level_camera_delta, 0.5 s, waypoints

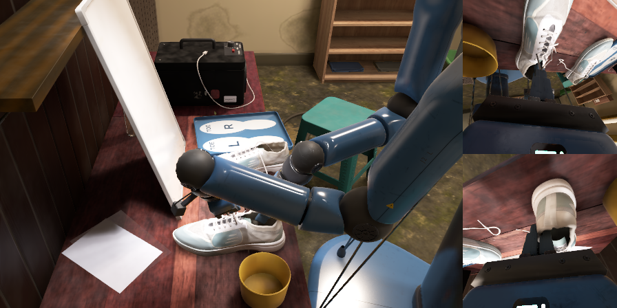R 88 767 758, -42 91 4, -13 -1 -99, 8. L 11 672 693, 33 85 42, -27 -34 90, 0. Base. Camera 825, 1 60 80, 100 -1 0

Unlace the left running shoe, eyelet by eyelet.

R501504502500500500492 L473402456489497557500 B500500500
